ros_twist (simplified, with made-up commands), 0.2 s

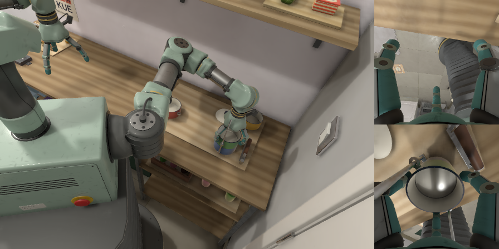R 221 -571 93, 3 -1 -100, -96 27 -3, 99, tips 0 -60 146, 49 28 147, -49 27 147. L 507 60 299, 0 0 -100, 0 -100 0, 142, tips 0 82 147, 71 -41 147, -71 -41 147. Base. Camera -298 -219 854, 61 -19 -77, -18 -98 10

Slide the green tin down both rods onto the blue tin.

right_twist: {linear: {x: 0.000, y: 0.002, z: 0.095}, angular: {x: 0.00, y: 0.00, z: 0.00}}
right_gripper: {position: 0.108}
right_thumb: {thumb_x: 0.000, thumb_y: -0.028, thumb_z: 0.000}
right_index: {index_x: 0.025, index_y: 0.016, index_z: 0.000}
right_middle: {middle_x: -0.027, middle_y: 0.016, middle_z: 0.000}
left_twist: {linear: {x: 0.000, y: 0.000, z: 0.000}, angular: {x: 0.00, y: 0.00, z: 0.00}}
left_gripper: {position: 0.142}
left_thumb: {thumb_x: 0.000, thumb_y: 0.000, thumb_z: 0.000}
left_index: {index_x: 0.000, index_y: 0.000, index_z: 0.000}
left_middle: {middle_x: 0.000, middle_y: 0.000, middle_z: 0.000}
cmd_vel: {linear: {x: 0.000, y: 0.000}, angular: {z: 0.00}}
